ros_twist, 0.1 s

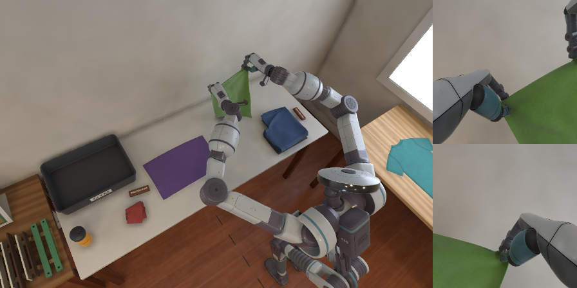R 1027 -91 452, 65 6 -76, 76 6 65, 0, tips 19 44 154, 30 62 155, 5 63 155. L 1012 132 370, 70 -19 -69, -72 -20 -67, 0, tips 25 -47 154, 33 -67 156, 5 -58 153. Base. Camera 115 837 1546, 41 -36 -84, -56 -83 8

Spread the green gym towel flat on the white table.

right_twist: {linear: {x: 0.057, y: -0.005, z: 0.028}, angular: {x: -0.03, y: -0.11, z: 0.23}}
right_gripper: {position: 0.000}
right_thumb: {thumb_x: 0.000, thumb_y: 0.000, thumb_z: 0.000}
right_index: {index_x: 0.000, index_y: 0.000, index_z: 0.000}
right_middle: {middle_x: 0.000, middle_y: 0.000, middle_z: 0.000}
left_twist: {linear: {x: 0.075, y: 0.017, z: 0.121}, angular: {x: 0.40, y: -0.04, z: -0.28}}
left_gripper: {position: 0.000}
left_thumb: {thumb_x: 0.000, thumb_y: 0.000, thumb_z: 0.000}
left_index: {index_x: 0.000, index_y: 0.000, index_z: 0.000}
left_middle: {middle_x: 0.000, middle_y: 0.000, middle_z: 0.000}
cmd_vel: {linear: {x: 0.000, y: 0.000}, angular: {z: 0.00}}
